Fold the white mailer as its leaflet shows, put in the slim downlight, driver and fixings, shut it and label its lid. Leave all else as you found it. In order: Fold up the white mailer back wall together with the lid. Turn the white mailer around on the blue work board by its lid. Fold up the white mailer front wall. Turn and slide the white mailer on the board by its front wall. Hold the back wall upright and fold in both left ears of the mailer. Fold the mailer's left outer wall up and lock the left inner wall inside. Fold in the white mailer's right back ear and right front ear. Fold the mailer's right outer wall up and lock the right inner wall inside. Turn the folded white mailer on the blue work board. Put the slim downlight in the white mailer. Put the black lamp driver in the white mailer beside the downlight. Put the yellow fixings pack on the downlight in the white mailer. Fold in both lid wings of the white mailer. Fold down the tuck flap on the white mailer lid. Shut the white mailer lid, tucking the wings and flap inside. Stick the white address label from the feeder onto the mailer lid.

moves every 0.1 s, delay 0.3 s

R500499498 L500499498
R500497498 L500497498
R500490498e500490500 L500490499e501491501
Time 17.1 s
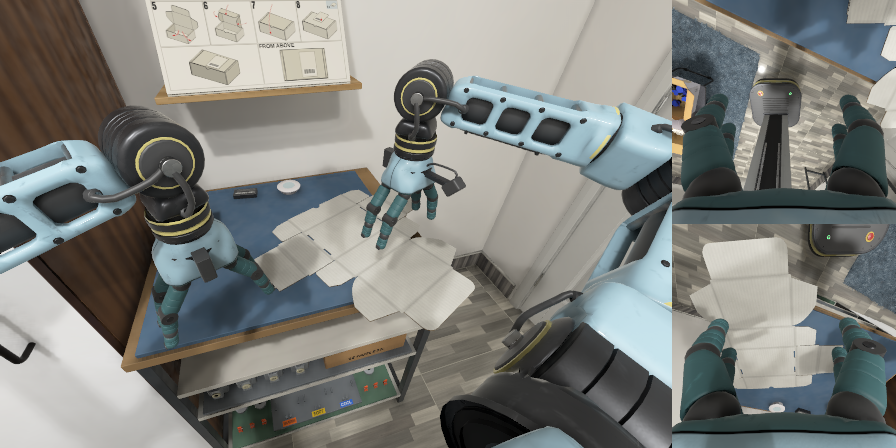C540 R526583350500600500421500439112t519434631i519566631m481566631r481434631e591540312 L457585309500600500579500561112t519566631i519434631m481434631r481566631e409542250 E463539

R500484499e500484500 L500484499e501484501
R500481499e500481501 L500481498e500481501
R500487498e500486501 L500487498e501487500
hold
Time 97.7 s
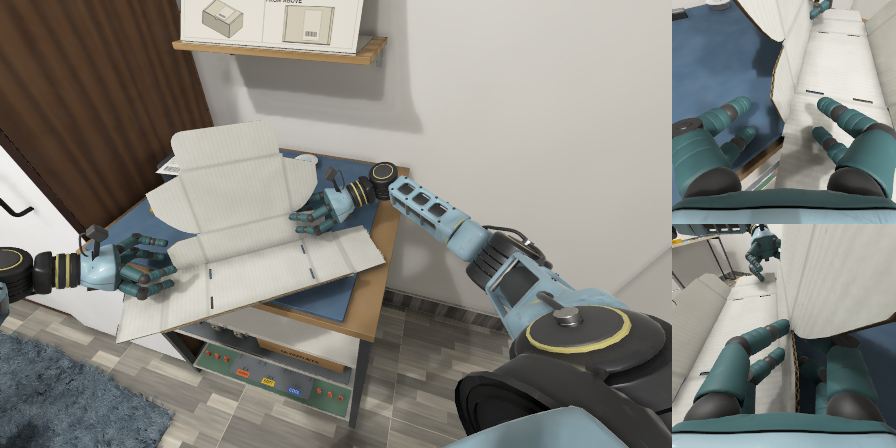C544 R475613369409530470472510595000t519500628i519512630m481508629r481496630e566593320 L411618343573547550556502417065t519541625i519459624m481460624r481541625e399581244 E467543

L515499468
L516498468
L520497476
L526497486
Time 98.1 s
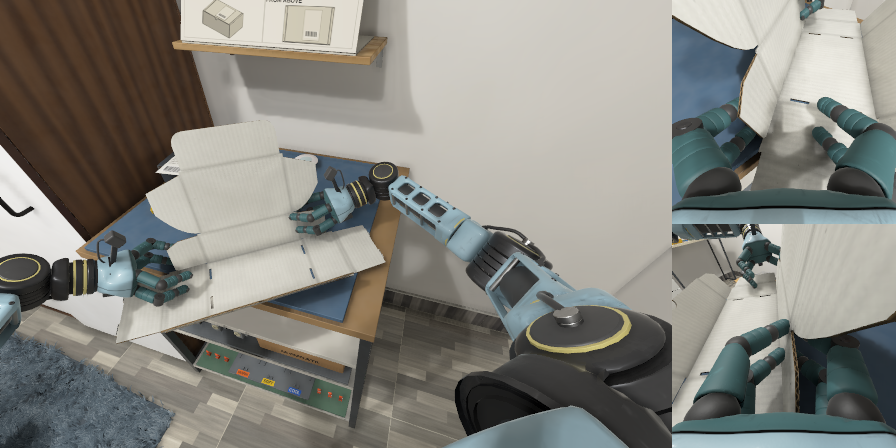C544 R475613369409530470472510595000t519500628i519512630m481508629r481496630e566593320 L419618339572548551557502418065t519541624i519459625m481460624r481541625e395585238 E467543

L531497498i500503500
L531498505i500504500
L521499506
L506500502
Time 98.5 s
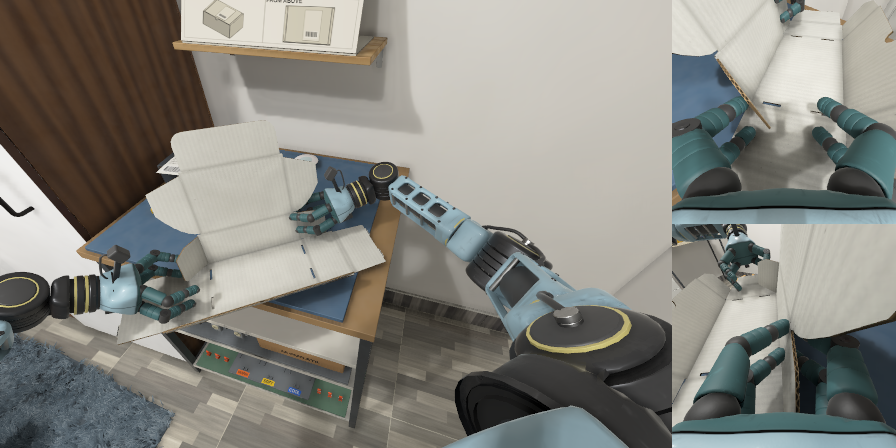C544 R475613369410530470472509595000t519500628i519512630m481508629r481496630e566593321 L426617331572548551557502418067t519541625i519457625m481460624r481541625e390587227 E467543

L483500493e495496495
L463500484e491495486
L453501476e489495480
L455502470i500500501e489496474
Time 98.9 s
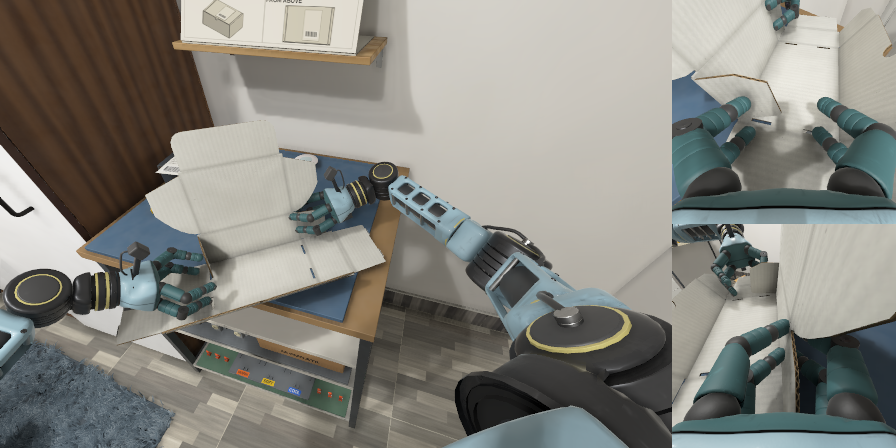C544 R475613369410530470472510595000t519500628i519512630m481508629r481496630e566593320 L432617332572547551557502418065t519541625i519460624m481460624r481541625e391588228 E467543

R501506498501499497500t499518489i501462472m501465471r501538464 L471504460i500499500
L488505451
L503506448
L512506454
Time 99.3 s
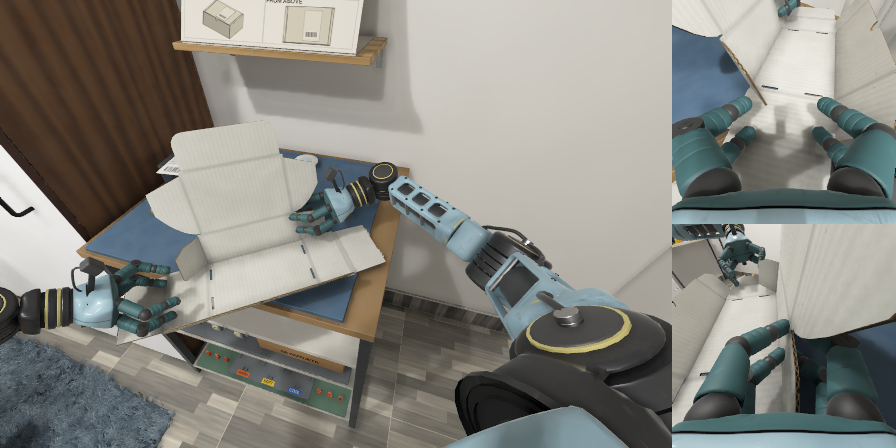C544 R475613369410530470472510595000t519500628i519512630m481508629r481496630e566593320 L417618324572547551557502418064t519541624i519460625m481460624r481541625e388587221 E467543

L521505474
L526504495
L520503514
L509501526
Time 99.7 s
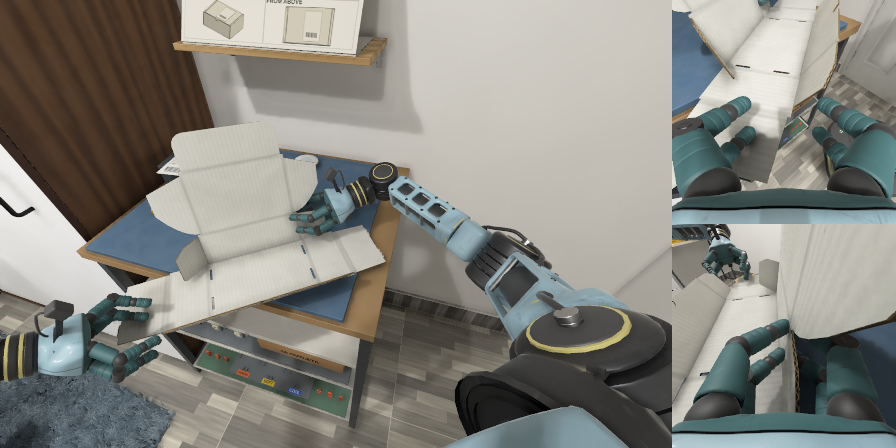C544 R475613369410530470471509595000t519500628i519512630m481508629r481496630e566593321 L417620307572547551557502418065t519541625i519460625m481460625r481541625e384586205 E467543

L498500532
L493499534e506502535
L493497535m500496502e507499536
L495495535
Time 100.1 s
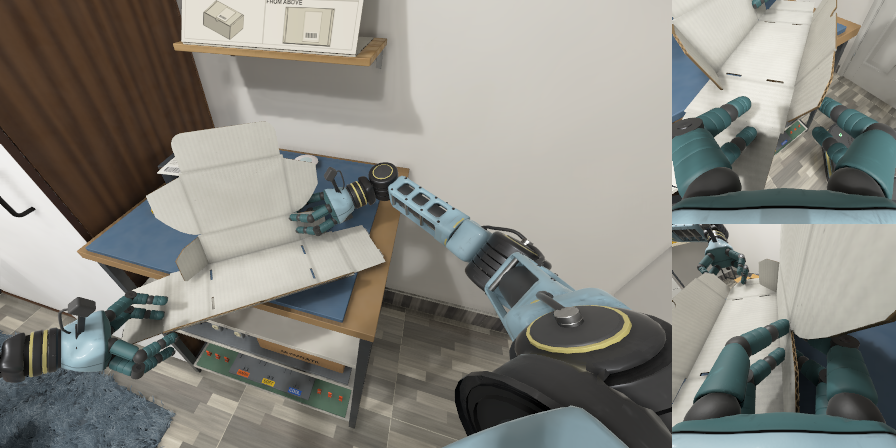C544 R475613369410530470472509595000t519500628i519512629m481508629r481496630e565593321 L422620312572547551557502418065t519541625i519460625m481462624r481541625e384588206 E467543

L500494532m500496501
L509493528m500499500
L520495522m500501500
L528496518t500498500
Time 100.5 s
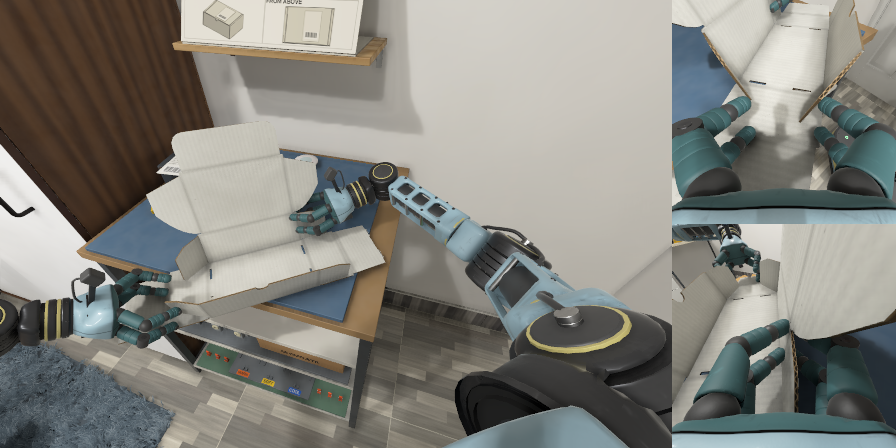C544 R475613369410530470472509595000t519500628i519512630m481508629r481496630e565593321 L420619323573547550556501417066t519541624i519460625m481459625r481543625e387588218 E467543

L532498514
L534499511
L534499510
L533500509e505500511
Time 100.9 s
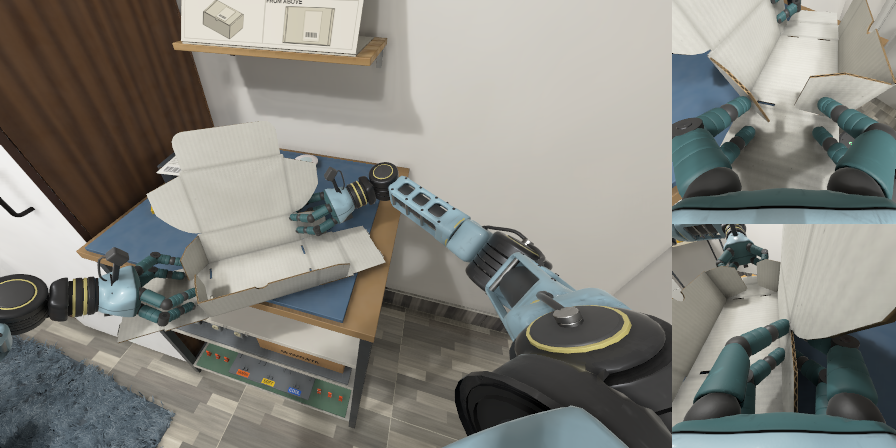C544 R475613369410530470472509595000t519500628i519512629m481508629r481496630e566593321 L427617331572547550556502417065t518540624i519459625m481459625r481541625e390588226 E467543

Rt499518490i501462472m501465470r501538463 L524499506t500501501
hold
Lt500501500
hold
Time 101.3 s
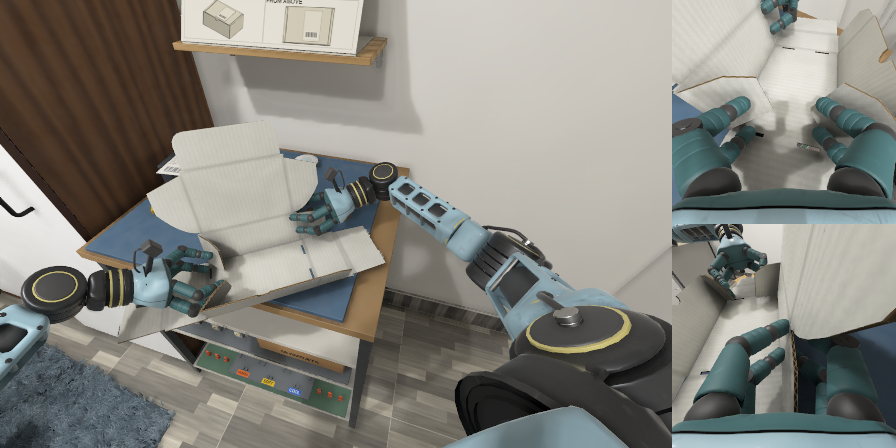C544 R475613369410530470472509595000t519500628i519512630m481508629r481496630e566593320 L438617334572547550556502418064t518539625i519459625m481459625r481540625e392588230 E467543

L500501500
Lr500502500
Lt500503504i500494507m500494506r500508506
L501500501t500510506i500484508m500487506r500518507
L501500502t500510505i500482506r500520505
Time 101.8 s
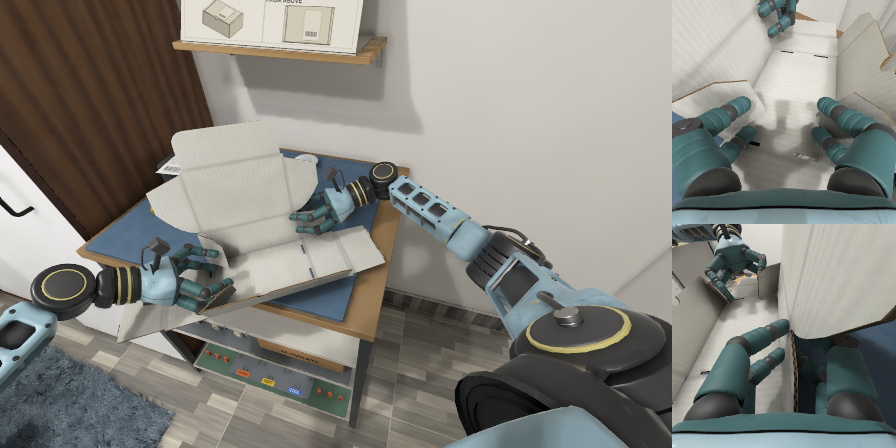C544 R475613369409530470472510595000t519500629i519512629m481508629r481496630e566593321 L440617335572547551557502418065t518541625i519460625m481459625r481540625e392588231 E467543

L501500503t500509503i500484502r500517502
L501500502t500505501i500489500r500511500
L501500502m500499500
L501500502i500496499r500504499
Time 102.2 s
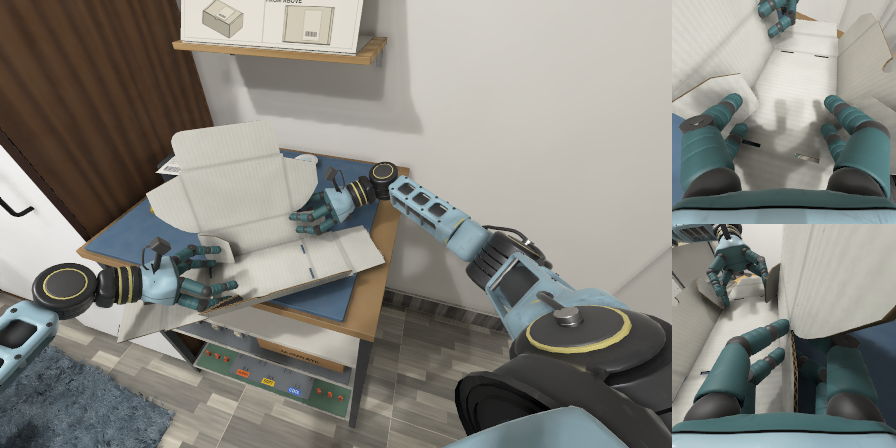C544 R475613369409530470472510595000t519500629i519512629m481508629r481496630e566593320 L440617335572547550556502417088t518550630i519446632m481448631r481555632e393588231 E467543

L502500503i500499499r500502499
L502500503i500500498r500501498
L502500503i500501499r500499499
L501500502i500502499r500498499
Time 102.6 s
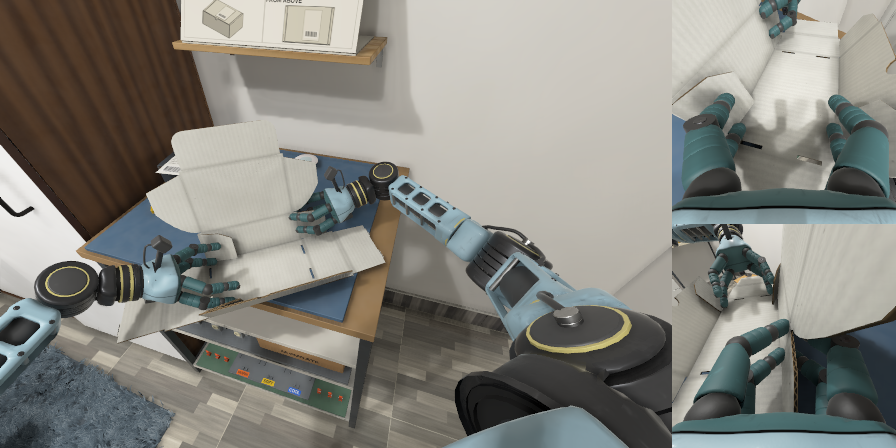C544 R475613369409530470472510595000t519500629i519512630m481508629r481496630e566593320 L440617336572547550556502417098t518554631i519440633m481446631r481560632e393588232 E467543

Ri501463473m501465471r501538462 Li500502499r500497499
L500500501i500502499r500497499
Li500502499r500497499
hold
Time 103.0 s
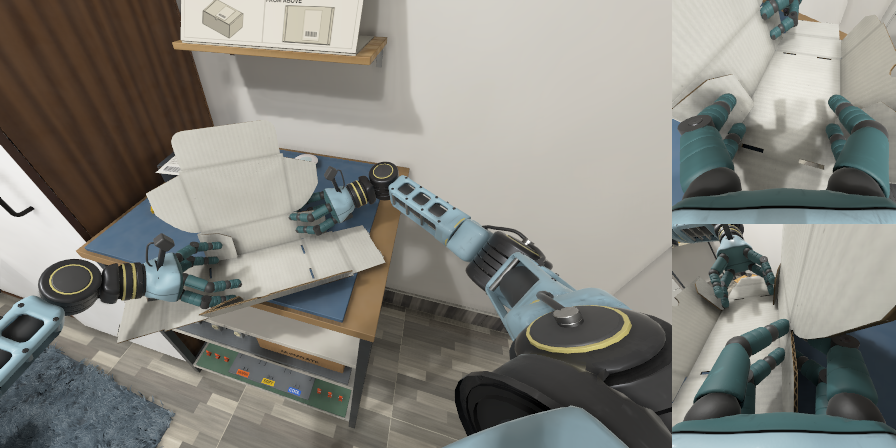C544 R475613369409530470472510595000t519500629i519512629m481508629r481496630e566593320 L441617337572547551557502418095t518554631i519443631m481446631r481558631e394588233 E467543

Li500501499r500499500
hold
hold
hold
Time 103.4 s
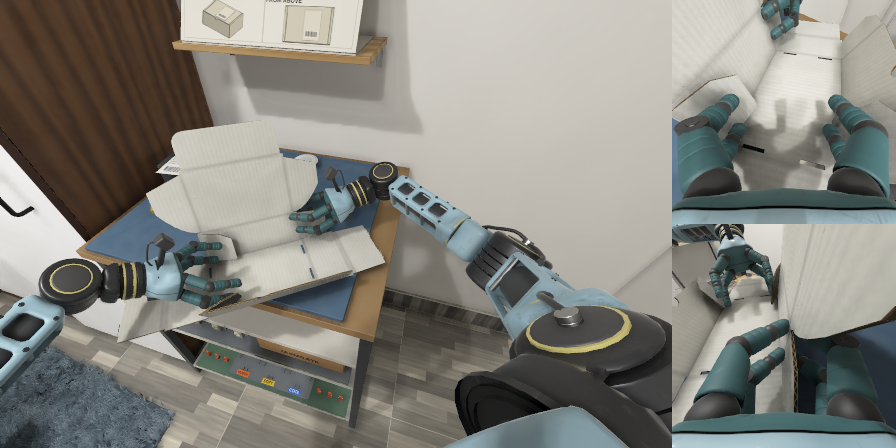C544 R475613369409530470472510595000t519500629i519512630m481508629r481496630e566593321 L440617337572547551557502418092t518554631i519446631m481446631r481554630e394588233 E467543

L480499490t500498500i500505501m500503500r500496500
L460498481t500488497i500515491m500512495r500486493
L445497474501501501500t500488496i500514490m500512494r500487492
L444496473503504502500t500488489i500509492m500511491r500491493
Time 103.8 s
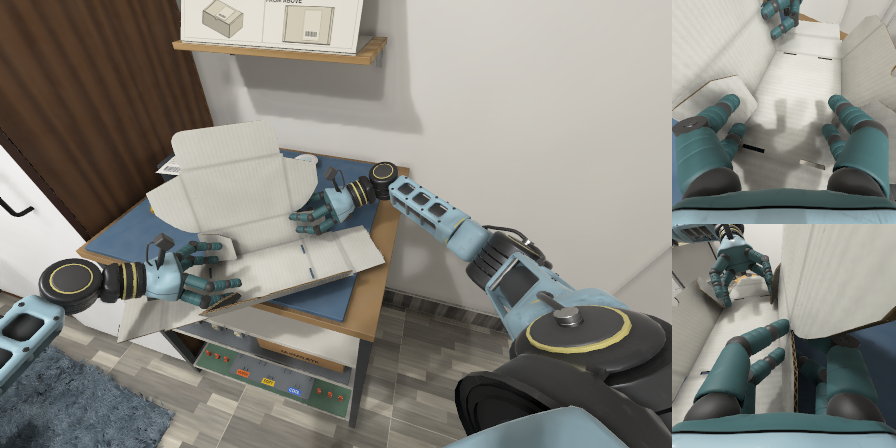C544 R475613369409530470472510595000t519500629i519512630m481508629r481496630e566593320 L440617337572547550556502418091t518554631i519447630m481446631r481553631e394588233 E467543

Rt499517490i501463473m501465470r501538462 L450491477510512508500t500494492i500503497r500496495
L457486480518522515500t500493499i500511498m500512498r500489498e494487499
L463482483524528520500t500499498i500501498m500501497r500498497e495483507
L466480485526531522500t500495498i500507498m500507499r500493499
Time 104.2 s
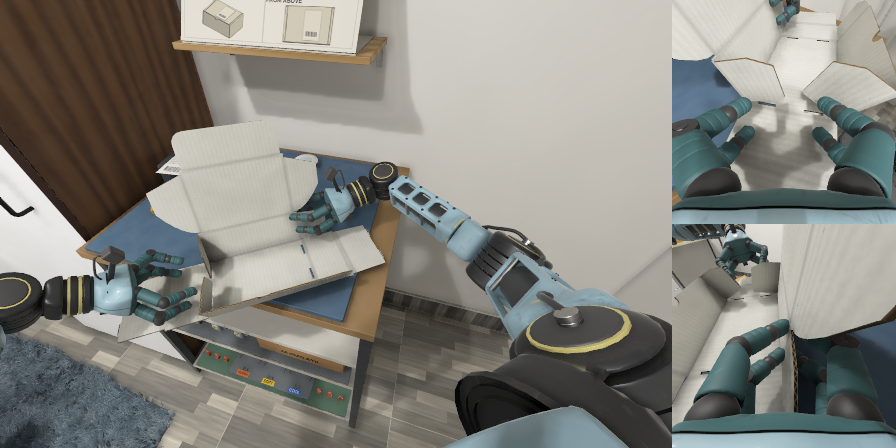C544 R475613369409530470472509595000t519500629i519512629m481508629r481496630e566593321 L422615329573547550554505416062t518539624i519461622m481460624r481540624e389587226 E467543

L468481485527532523500t500491496i500512497m500513497r500487497
L470484486527532523500t500502499i500496500m500497499r500503499
L477495489526532523500m500493499r500507499
L485507492526532522500t500507500
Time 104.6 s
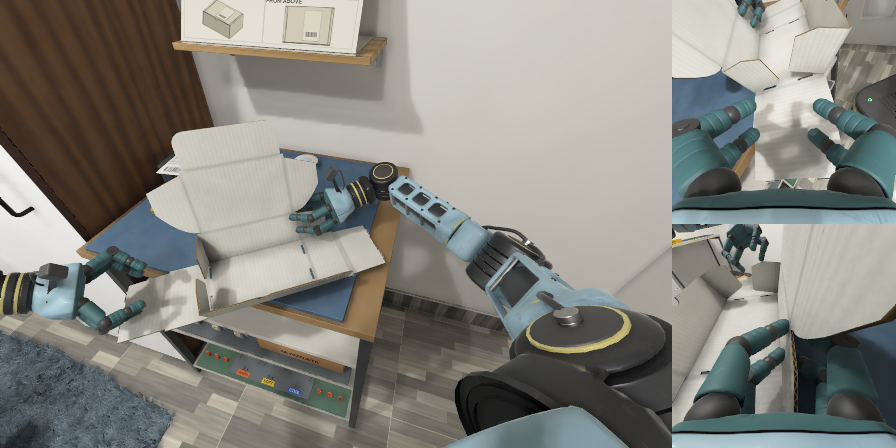C544 R475613369409530470472509595000t519500629i519512629m481508629r481496630e566593321 L409610322575552540520539410051t518534621i519467620m481466621r481533621e387582226 E467543

L491516494526532522500
Ri501463473m501465470r501539461 L493520495526531523500
L494522495526531523500
L495524495525529521500
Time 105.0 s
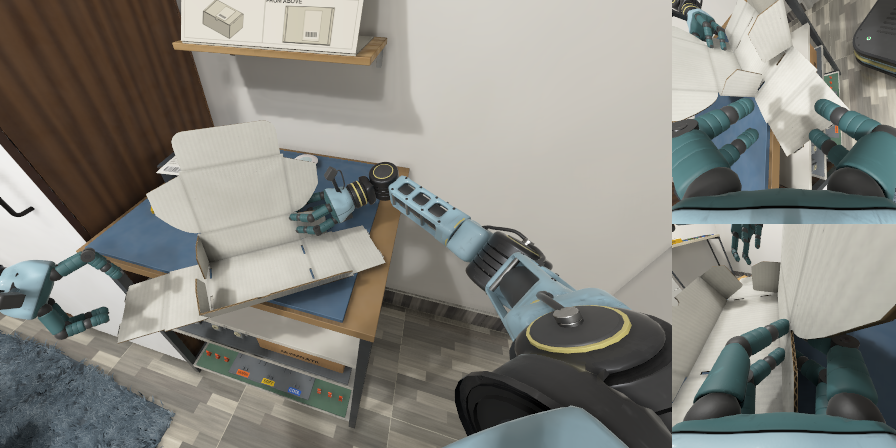C544 R475613369409530470472509595000t519500629i519512629m481508629r481496630e566593320 L401609318573562530474565429058t518537620i519463620m481463620r481537620e387578230 E467543

L499528498518521515500e501505498
L505530501510511509500
L514523505
L522514508501501501500
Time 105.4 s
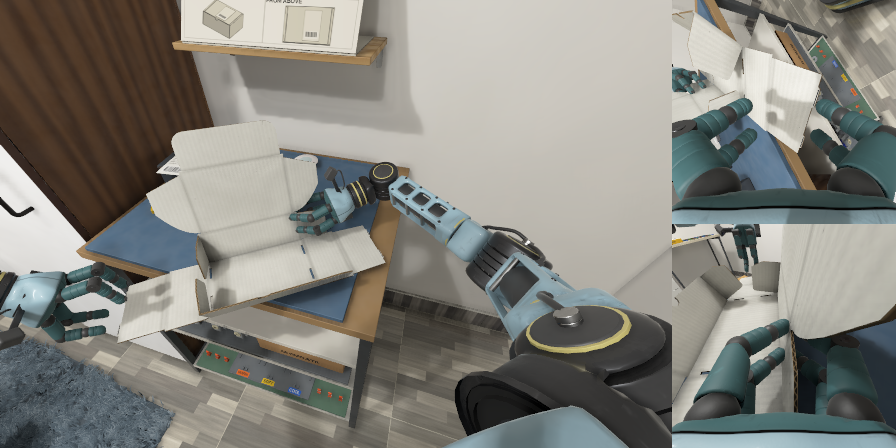C544 R475613369409530470472510595000t519500629i519512629m481508629r481496630e566593320 L399618316565572525436570468060t518538620i519462620m481462620r481538620e388579230 E467543

L527506510
L527501510
L519499506
L510500503
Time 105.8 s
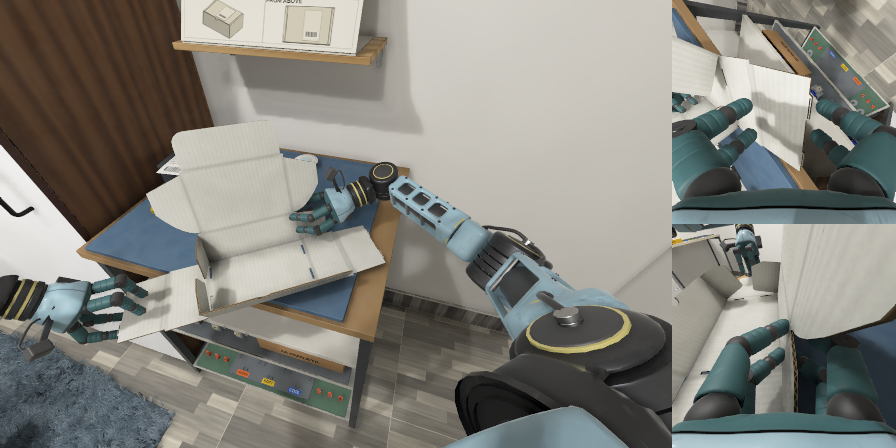C544 R475613369409530470472509595000t519500629i519512629m481508629r481496630e566593320 L404625318563574525430568476060t518538620i519462620m481462620r481538620e389582230 E467543

hold
L501500500
hold
L500497500
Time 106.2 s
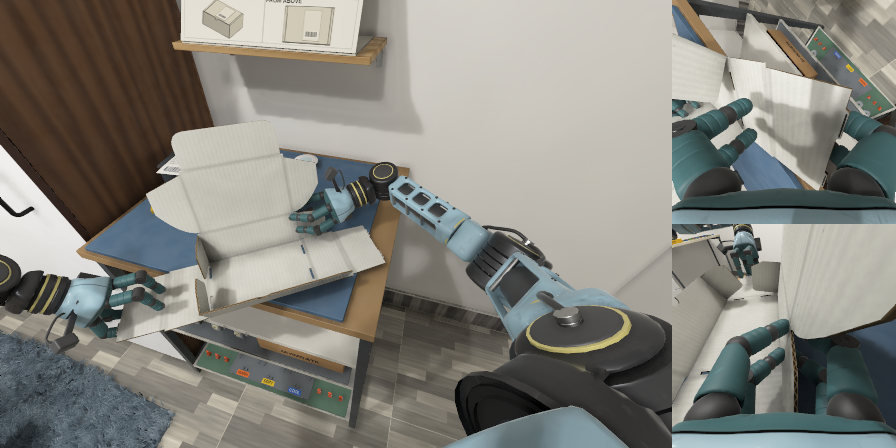C544 R475613369409530470472509595000t519500629i519512629m481508629r481496630e566593320 L410625320563574525430568476060t518538620i519462620m481462620r481538620e390583232 E467543

L502486500
L506472501
L511463503
L516461505
L522465507e499486508
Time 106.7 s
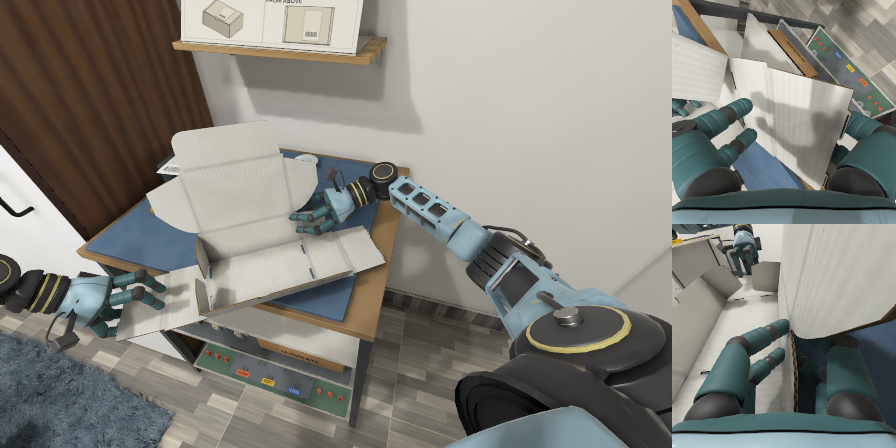C544 R475613369409530470472510595000t519500629i519512629m481508629r481496630e566593320 L410624321563573525431568476060t518538620i519462620m481462620r481538620e390583232 E467543

L528469509
L532473510499500502500
Rt499517491i501463473m501465470r501539460 L534476512499500503500
L536478513498500505500
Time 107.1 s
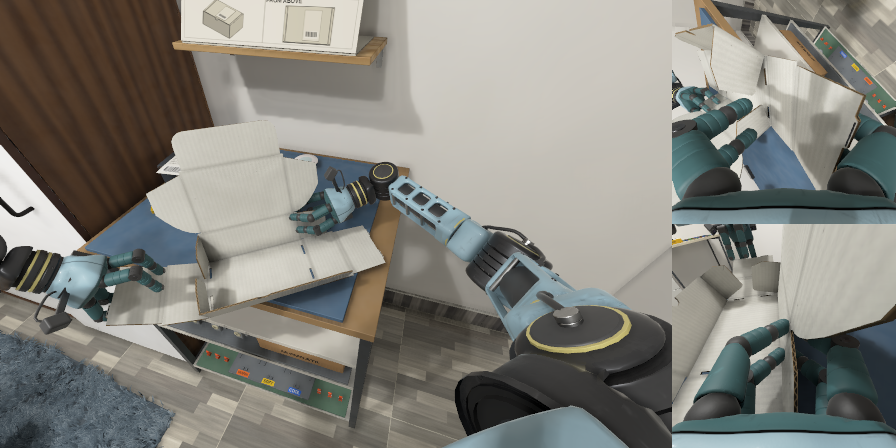C544 R475613369409530470472510595000t519500629i519512629m481508629r481496630e566593320 L415611322563574525430568476060t518538620i519462620m481462620r481539620e389579233 E467543

L537480513498500507500
L539484513497500509500
L540489514497500510500t500499501
L540496514496500510500r500498501
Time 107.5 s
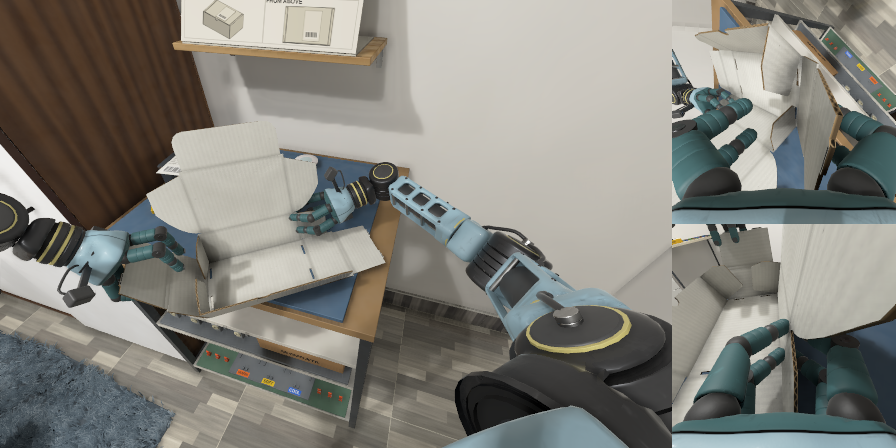C544 R475613369409530470472510595000t519500629i519512629m481508629r481496630e566593320 L426602326560576524428565475060t518539620i519462620m481462620r481539620e391575238 E467543

L537501513497500509500
L520499507
L500494500500500500500r500498500
L476488491502500494500t500497499e485499485
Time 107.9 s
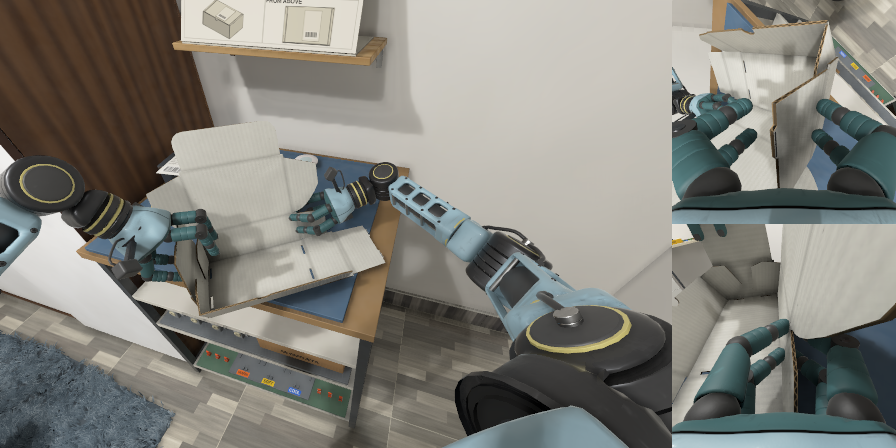C544 R475613369409530470472510595000t519500629i519512629m481508629r481496630e566593320 L440598331551584521421555472061t518539621i519462620m481462620r481539620e397570247 E467543

L459486484504500490500r500497499
L449491480505500487500t500499499
L445500479505500486500t500501500r500500499
Ri501463474m501464470r501539460 L444507480505501486500r500501500
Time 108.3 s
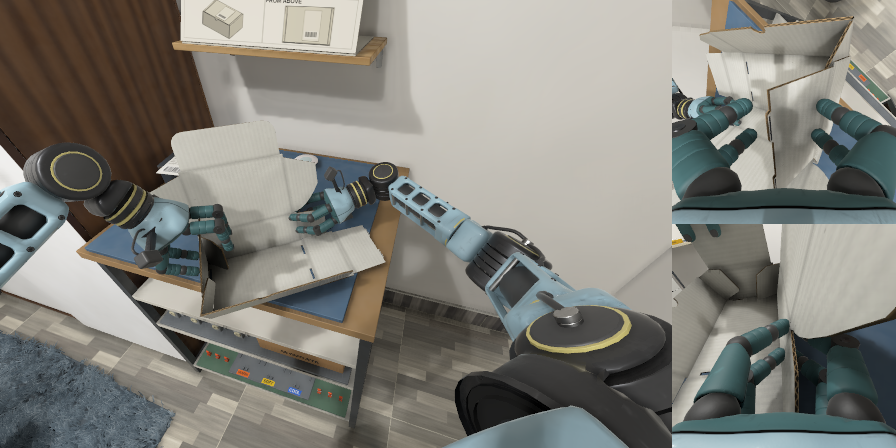C544 R475613369409530470471510595000t519500629i519512630m481508629r481496630e565593320 L442596332549585520420552471060t518538621i519462620m481462620r481538621e398568249 E467543

Ri501463474m501464470r501539460 L444510480504501487500
Ri501463474m501464470r501539460 L445513480504500489500
Ri501463473m501464469r501539459 L446515480503500490500e492506482
Ri501463473m501464469r501539459 L447516480503500491500
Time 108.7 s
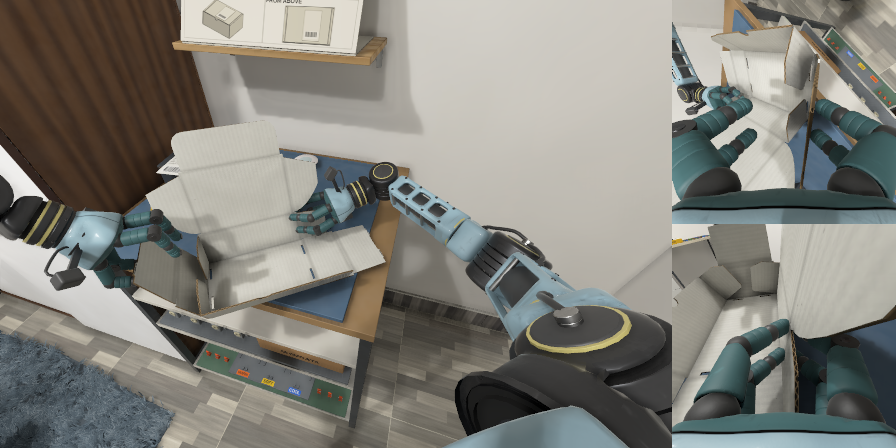C544 R475613369410530470471509595000t519500629i519512630m481508629r481496630e566593320 L424595325562575525429566476060t518538620i519462620m481462620r481537620e390573237 E467543

Ri501463474m501464470r501539460 L450515482503500492500
Ri501463474m501464470r501539460 L466511487502500495500
Ri501463474m501464470r501539460
Ri501463474m501464470r501539460
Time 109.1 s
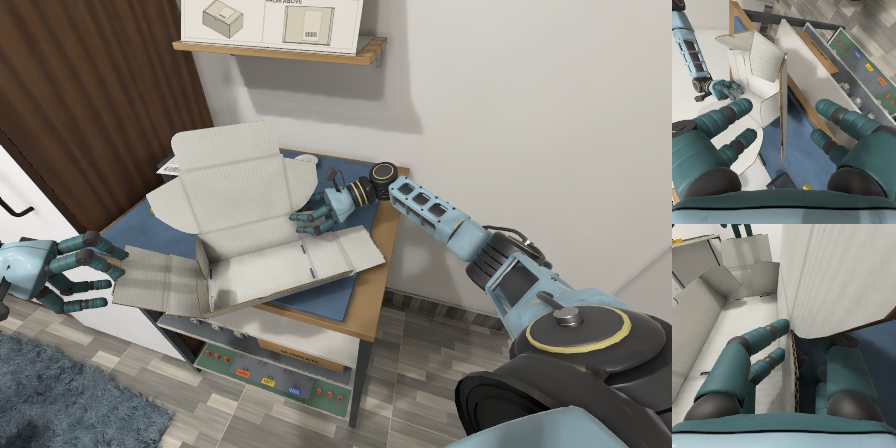C544 R475613369410530470471509595000t519500629i519512629m481508629r481496630e566593321 L405599318571565528439576479060t518538620i519462620m481462620r481538620e387576230 E467543

Ri501463473m501464469r501539459 L500500500
Ri501463473m501464469r501539459
Ri501463474m501464470r501539460
Ri501463474m501464470r501539460 L500502500t500503506i500496508m500496508r500504508
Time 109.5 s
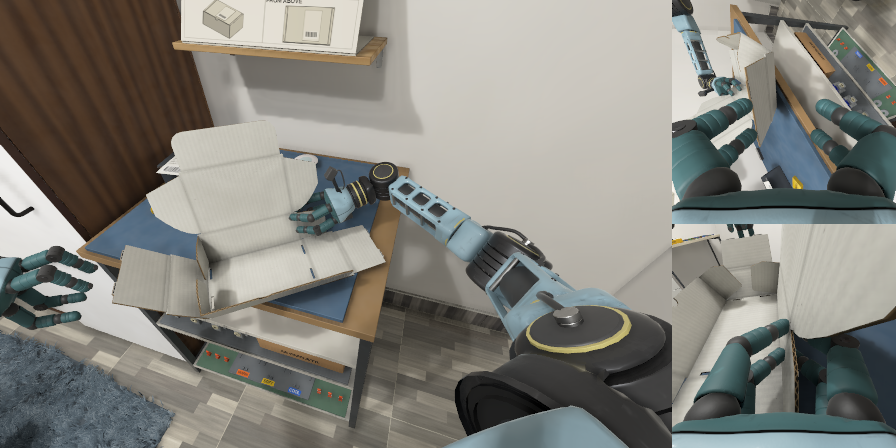C544 R475613369409530470472509595000t519500629i519512630m481508629r481496630e566593320 L396602315574561529443579481060t518538620i519462620m481462620r481538620e386576229 E467543

Ri501463473m501464469r501539459 L498511502500500499500t500506511i500492511m500492511r500508511
Ri501463473m501464469r501539459 L495522503501500497500
Ri501463473m501464469r501539459 L493529504501500496500t500504505
Ri501463474m501464470r501539460 L494530505501500497500
Ri501463474m501464470r501539460 L504525507501500498500
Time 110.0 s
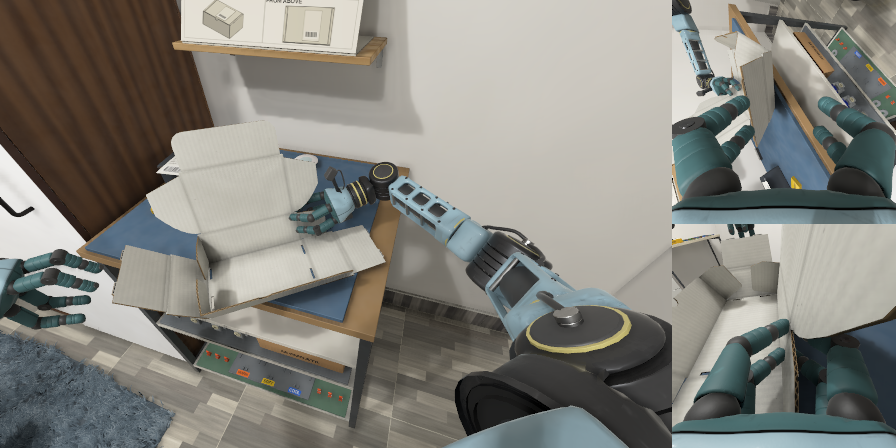C544 R475613369409530470472509595000t519500629i519512629m481508629r481496629e566593321 L395604315574560529443580481071t518543628i519456628m481456628r481544628e387576230 E467543

Ri501463473m501464469r501539459 L516518509
Ri501463474m501464469r501539459 L525507510500497500500
Ri501463474m501464469r501539459 L529497509500495501500e496509486
Ri501463474m501464470r501539459 L530490508500493501500e493506482
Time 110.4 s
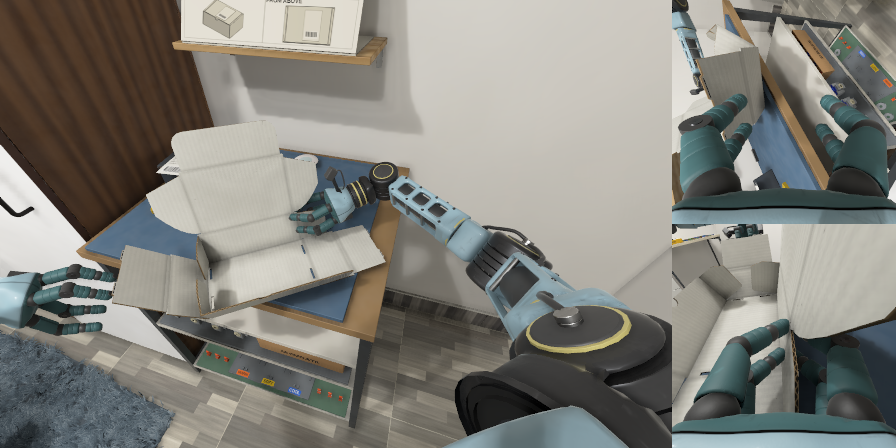C544 R475613369410530470472509595000t519500629i519512630m481508629r481496630e566593320 L395614317577557530446582482076t518546631i519454631m481454631r481546631e390579234 E467543

Ri501463474m501464469r501539459 L529486507500492501500
Ri501463474m501464469r501539459 L529484506499490500500
Ri501463474m501464469r501539459 L530484506499489500500
Ri501463474m501464469r501539459 L530485505499486501500
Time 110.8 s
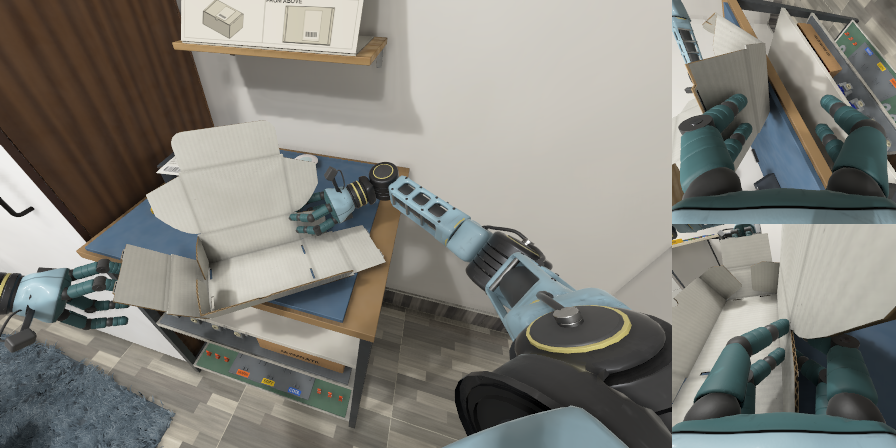C544 R475613369410530470471510595000t519500629i519512630m481508629r481496629e566593320 L404613321574558534446582479076t518546631i519454631m481454631r481546631e389582230 E467543

Ri501463474m501464469r501539459 L531487505499484501500
Ri501463474m501464469r501539459 L531487505499482501500
Ri501463474m501464469r501539459 L532488505499481501500
Ri501463474m501464469r501539459 L528492504499480501500
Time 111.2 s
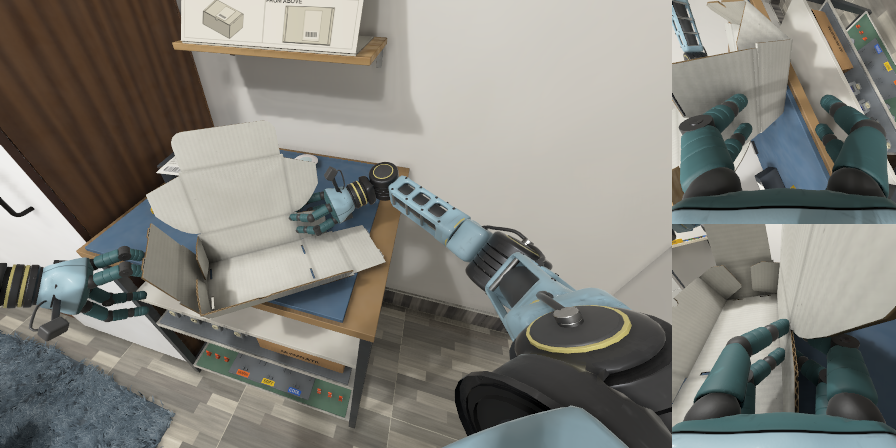C544 R475613369410530470471510595000t519500629i519512630m481508629r481496630e566593320 L415608323567559544449581469075t518546631i519454631m481454631r481546631e387584224 E467543

Ri501463474m501464469r501539459 L525497504499480501500
Ri501463474m501464469r501539459 L522501504499479501500
Rt499516491i501463474m501464469r501539459 L519503504498480501500e498495500
Ri501463474m501464469r501539459 L513503503499486500500
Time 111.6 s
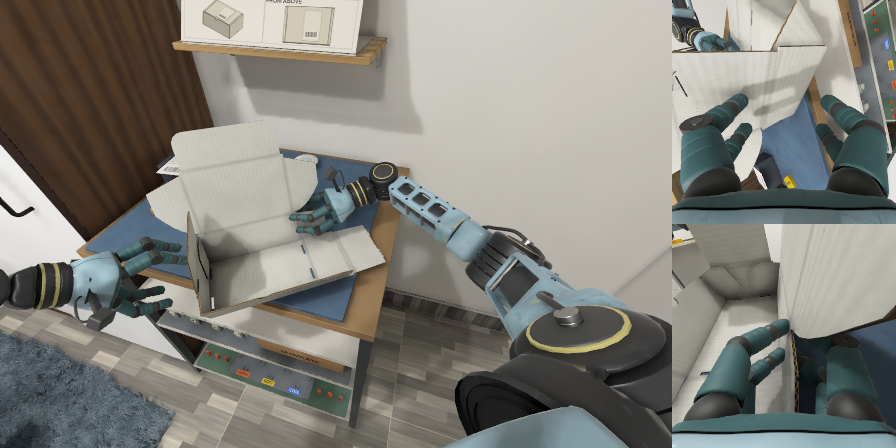C544 R475613369410530470471509595000t519500629i519512630m481508629r481496629e566593321 L425604325554561558456579457074t518546631i519455631m481454631r481546631e385583219 E467543

Ri501463474m501464469r501539459
Ri501463474m501464469r501539459 L503501501
Ri501463474m501464469r501539459 Li500498500
Ri501463474m501464469r501539459
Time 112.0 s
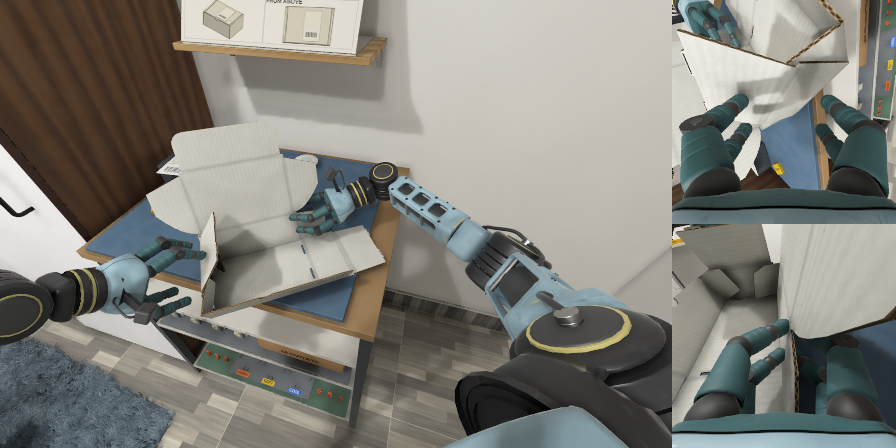C544 R475613369409530470472509595000t519500629i519512630m481508629r481496629e565593321 L430605327541562567466578448074t518546631i519455631m481454631r481546631e384582218 E467543

Ri501463474m501464469r501539459
Ri501463474m501464469r501539459
Ri501463474m501464469r501539459
R501506497504499498500i501463474m501464469r501539459 Li500498499
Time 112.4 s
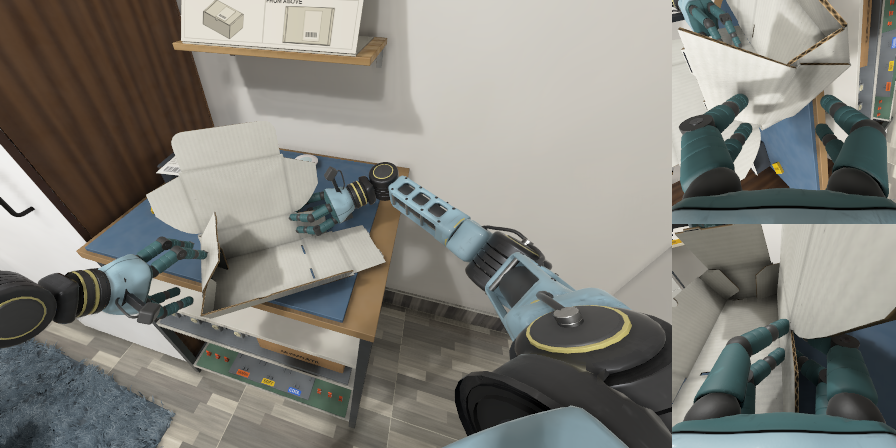C544 R475613369410530470472510595000t519500629i519512630m481508629r481496629e566593321 L431605327540562567467578448075t518546631i519455631m481454631r481546631e384582218 E467543

R501506495509499499500i501463474m501464469r501539459
R502506493513499501500i501463474m501464469r501539459 L502500495499495501500i500498500
R503506492515499502500i501463474m501464470r501539459 L505499486498488501500i500498500
R503506491515499502500i501462474m501464470r501539459 L507498479497483501500
R503506491515499502500t500522483i500461472m500466473r500536469 L508498476497480501500
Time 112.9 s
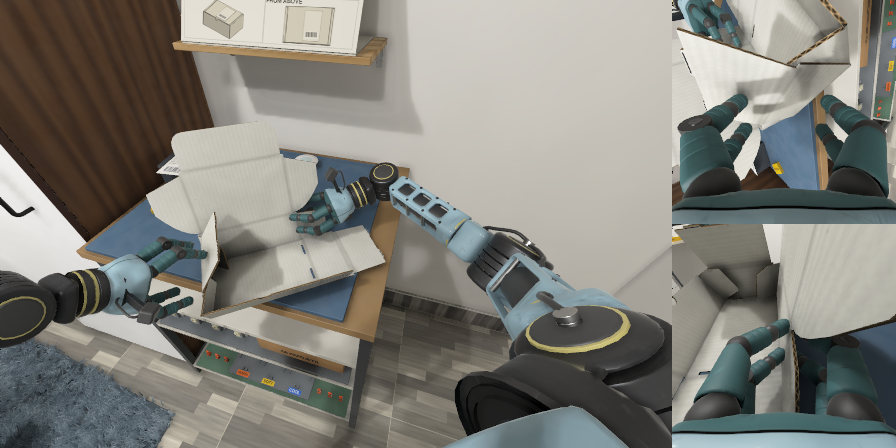C544 R475613369409530471472506596000t519500629i519513630m481508629r481496630e566593320 L431605327540562567467578448075t518546631i519455631m481454631r481546631e384582218 E467543

R502506493513499501500 L509498476497479501500i500501501
R501506495 L508498476497479501500
Rt499519486i500459471m500465472 L508498479497480500500i500503501
L508498485498480500500i500504501
